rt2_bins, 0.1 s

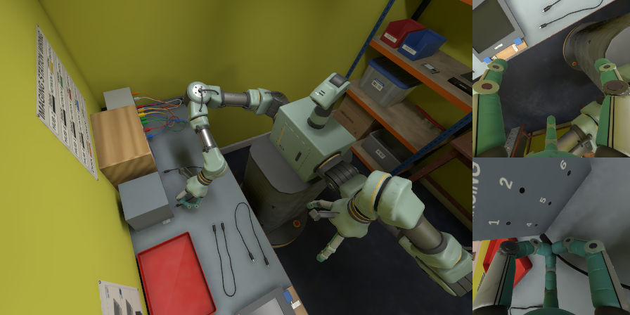R 583 -49 846, 66 2 -75, -75 -3 -66, 1, tips 0 -7 131, 9 4 133, -8 4 133. L 270 336 1125, 0 0 -100, 0 -100 0, 142, tips 0 82 147, 71 -41 147, -71 -41 147. Base. Camera 630 328 1714, -34 -45 -82, -86 49 9

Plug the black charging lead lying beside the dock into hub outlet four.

0 129 127 128 129 125 126 255 128 128 128 128 128 128 128 128 128 128 128 128 128 128 128 0 128 128 128 128 128 128 128 128 128 128 128 128
